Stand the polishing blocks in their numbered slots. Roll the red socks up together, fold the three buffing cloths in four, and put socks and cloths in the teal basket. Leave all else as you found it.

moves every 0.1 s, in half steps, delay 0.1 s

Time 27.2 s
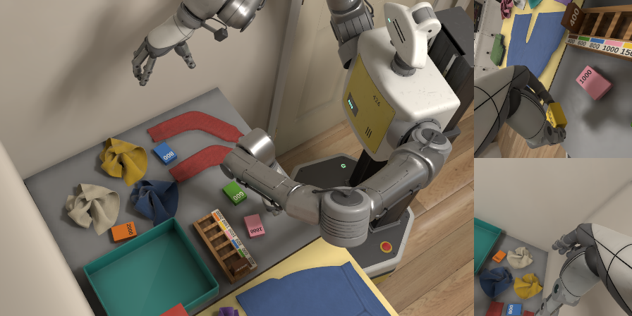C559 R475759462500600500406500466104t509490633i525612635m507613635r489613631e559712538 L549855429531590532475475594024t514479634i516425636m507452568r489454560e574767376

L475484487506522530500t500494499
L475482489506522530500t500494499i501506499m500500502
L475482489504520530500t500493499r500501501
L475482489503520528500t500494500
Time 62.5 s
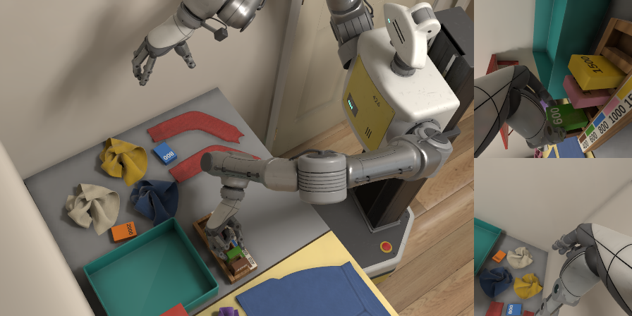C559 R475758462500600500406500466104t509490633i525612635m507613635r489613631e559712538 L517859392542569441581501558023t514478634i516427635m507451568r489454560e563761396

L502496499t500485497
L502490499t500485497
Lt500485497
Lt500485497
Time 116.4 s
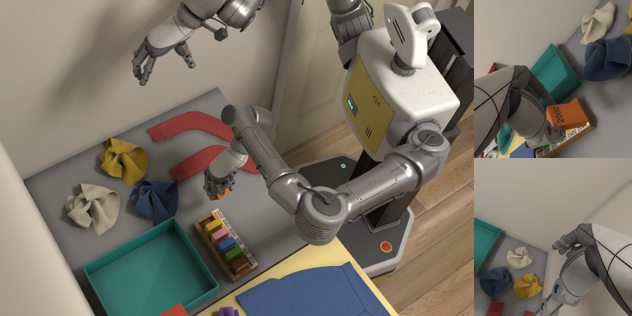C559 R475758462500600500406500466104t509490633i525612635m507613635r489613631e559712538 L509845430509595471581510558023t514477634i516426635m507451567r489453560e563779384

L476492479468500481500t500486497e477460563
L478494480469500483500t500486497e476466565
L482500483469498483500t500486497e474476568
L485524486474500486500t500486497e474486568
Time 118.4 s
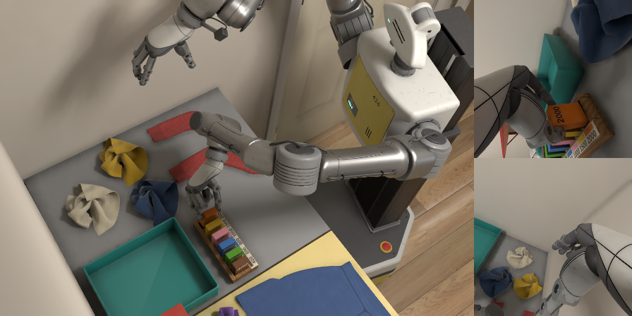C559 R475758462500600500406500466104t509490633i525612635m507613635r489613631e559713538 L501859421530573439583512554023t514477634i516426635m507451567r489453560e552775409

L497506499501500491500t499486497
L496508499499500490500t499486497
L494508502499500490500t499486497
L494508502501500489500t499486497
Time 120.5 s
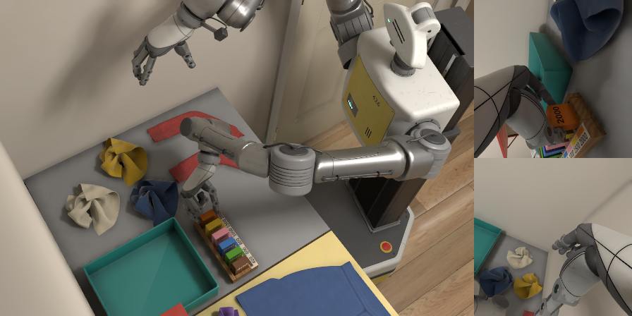C559 R475758462500600500406500466104t509490633i525612635m507613635r489613631e559713538 L499863421539569439584501555026t514480634i516424635m507451567r489453560e550780411

Lt500501500i500499500
Lt499505500i500493500m500501503r500501502
Lt498509500i500488500m500502507r500502506
Lm500502508r500503507
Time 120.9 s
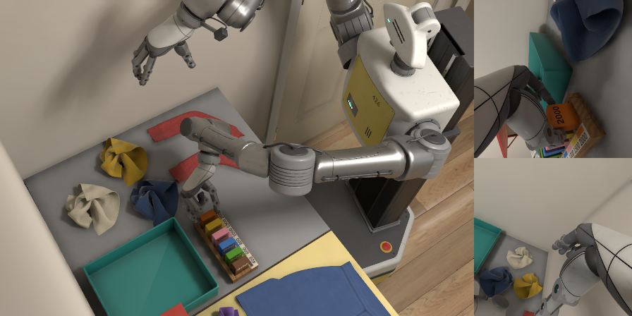C559 R475758462500600500406500466104t509490633i525612635m507613635r489613631e559713538 L499863421539569439584501555032t513483634i516419635m507452569r489454561e550780411

Lt499503500i500495500m500501507r500502507
Lt500499500m500500505r500501505
Lm500499504
Lr500500502
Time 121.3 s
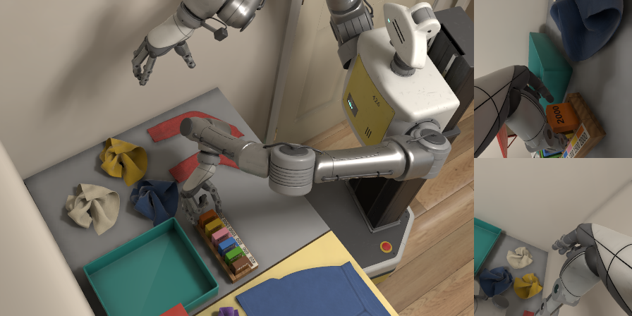C559 R475758462500600500406500466104t509490633i525612635m507613635r489613631e559713538 L499863421539569439584501555039t512488634i516411635m507454578r489457570e550780411

hold
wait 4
L504498499
hold
hold
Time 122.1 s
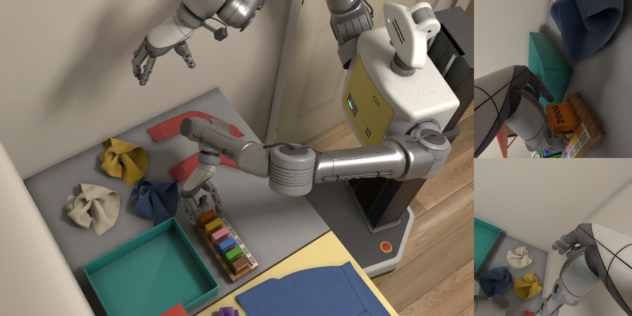C559 R475758462500600500406500466104t509490633i525612635m507613635r489613631e559713538 L500863421539569439584501555039t512487634i516411635m507453580r489456571e550780411

hold
L501476502502502499500
L503454503504504501500
L508434506509506501500
L518428511511510502500
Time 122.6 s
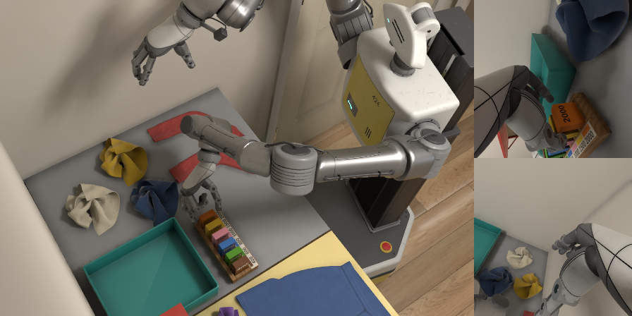C559 R475759462500600500406500466104t509490633i525612635m507613635r489613631e559712538 L499859421538570440584500554039t512487634i516411635m507453580r489456571e551776410

L524440515518516502500
L529460518522522503500
L532476519524524502500
L537480521524524502500
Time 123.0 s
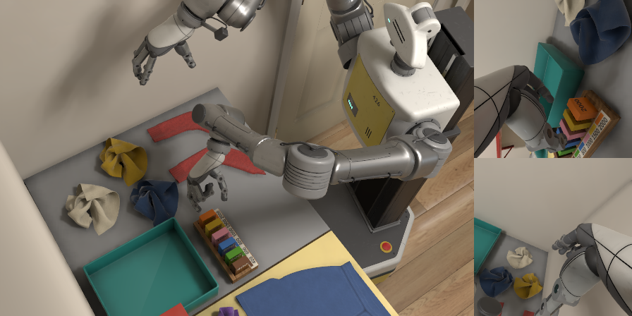C559 R475758462500600500406500466104t509490633i525612635m507613635r489613631e559713538 L503848424530578444590496544039t512487634i516411635m507453580r489456571e557766402

L539482523527524504500
L540480525527524504500
L540480525527524504500
L540482525526524502500
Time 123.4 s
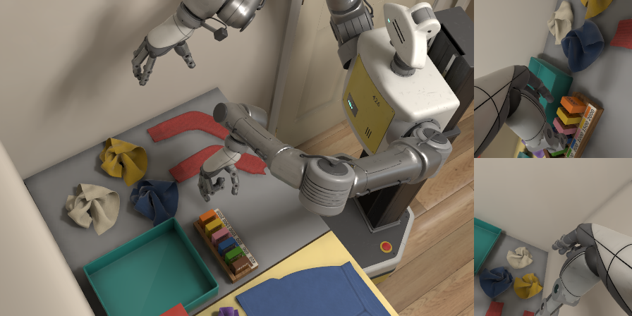C559 R475758462500600500406500466104t509490633i525612635m507613635r489613631e559713538 L510845429519587455596493526039t512487634i516411635m507453580r489456571e566762390

L537484523526524502500
L537484523526524502500
L537482523527522504500
L537482523527522504500
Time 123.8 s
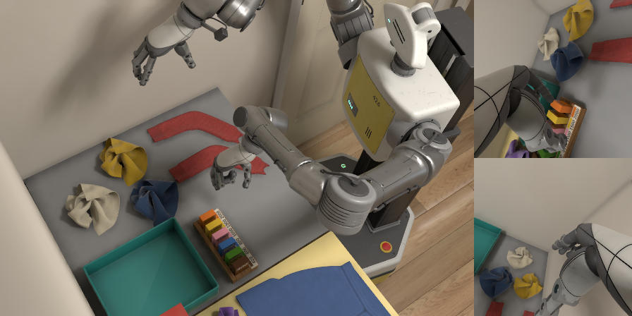C559 R475758462500600500406500466104t509490633i525612635m507613635r489613631e559713538 L517842435510594468599492507039t512487634i516411635m507453580r489456571e575761379

L537484523527524504500
L537484523526524502500
L537484523526524502500
L535484524525524504500
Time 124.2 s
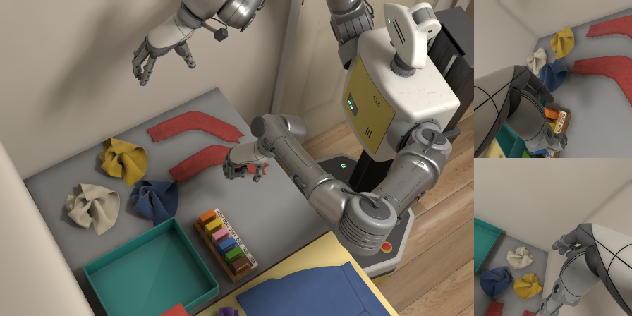C559 R475758462500600500406500466104t509490633i525612635m507613635r489613631e559713538 L525838440503599485599495489039t512487634i516411635m507453580r489456571e584763369

L528486520520520504500
L519492513515514501500
L511496507
hold
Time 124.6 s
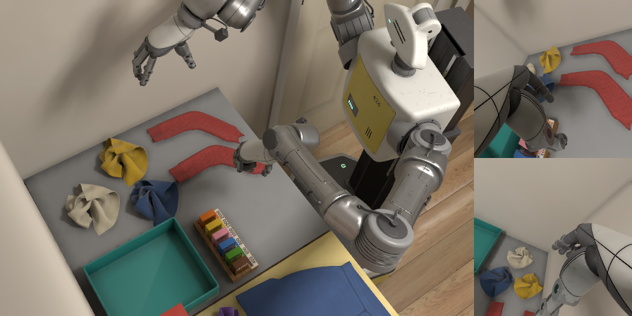C559 R475758462500600500406500466104t509490633i525612635m507613635r489613631e559713538 L530836444500600499597500475039t512487634i516411635m507453580r489456571e592766362

L501498504
hold
hold
hold
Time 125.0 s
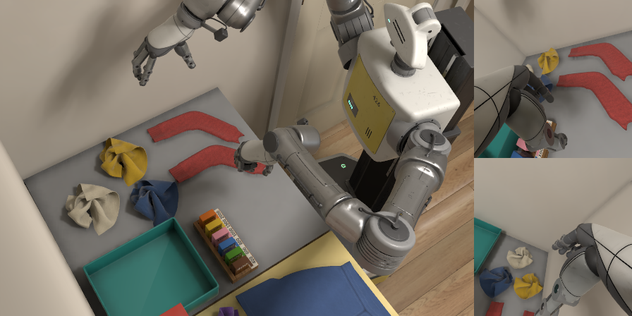C559 R475758462500600500406500466104t509490633i525612635m507613635r489613631e559713538 L531836445500600500597500474039t512487634i516411635m507453580r489456571e592767362

hold
L501500504
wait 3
B498503497
B491511487
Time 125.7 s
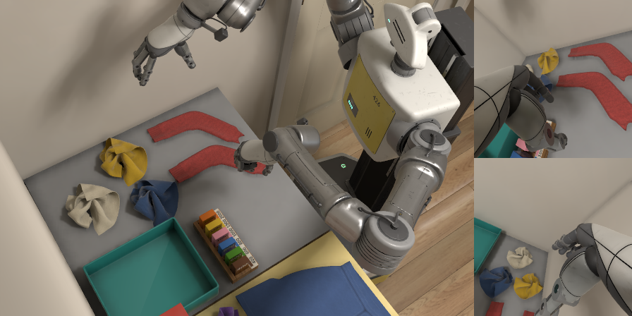C559 R475758462500600500406500466104t509490633i525612635m507613635r489613631e559713538 L531836445500600500597500474039t512487634i516411635m507453580r489456571e592767362

B482522473
B473534459
B467543449
B463548443
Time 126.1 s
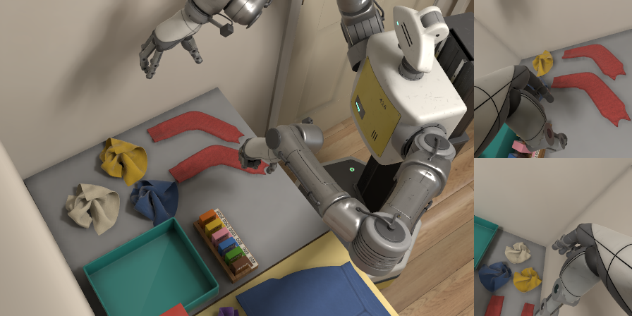C559 R481759468500600500404500472104t509490633i525612635m507613635r489613631e571712538 L535836448501600500595499468039t512487634i516411635m507453580r489456571e591767360

B463549441
B464547443
B469542450
B475533460
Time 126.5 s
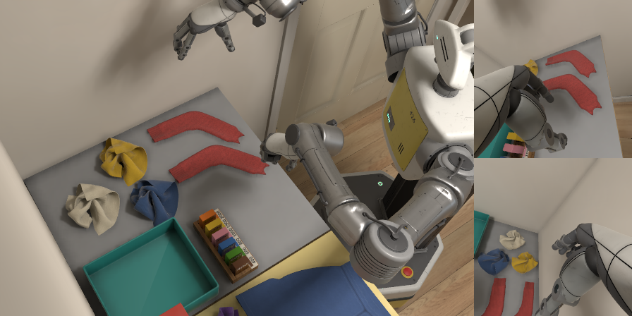C559 R499758480500600500401500488104t509490633i525612635m507613635r489613631e598713535 L549836451500600500588500453039t512487634i516411635m507453580r489456571e589767356

B483522474
B492509488
hold
hold
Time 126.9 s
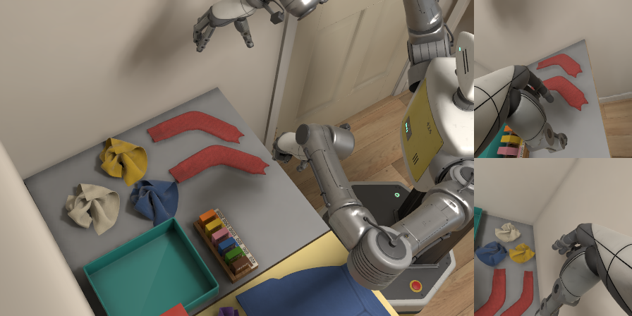C559 R509758484500600500400500497104t509490633i525612635m507613635r489613631e611713531 L556836452500600500584500445039t512487634i516411635m507453580r489456571e588767354

hold
hold
hold
hold
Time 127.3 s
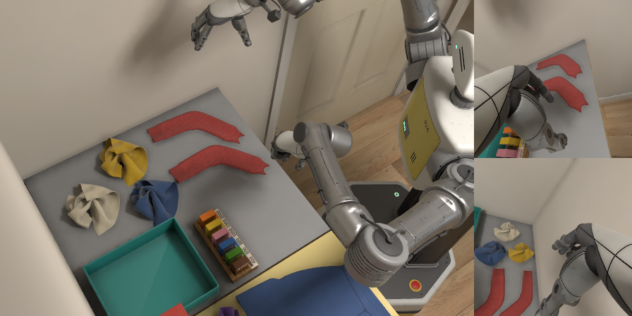C559 R508759486500600500400500497104t509490633i525612635m507613635r489613631e611713532 L555836453500600500584500445039t512487634i516411635m507453580r489456571e588767354

hold
hold
hold
hold
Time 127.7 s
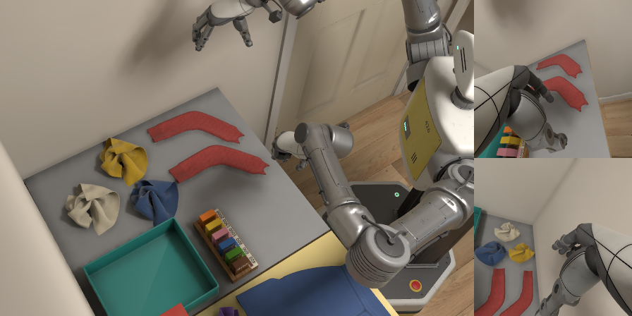C559 R508759485500600500400500497104t509490633i525612635m507613635r489613631e611713531 L555836452500600500584500445039t512487634i516411635m507453580r489456571e588767354

Rm500499500
Ri497500500m499484499r500491501
Ri494500500m498457486r499460495
Ri493500499m500442461r500434467
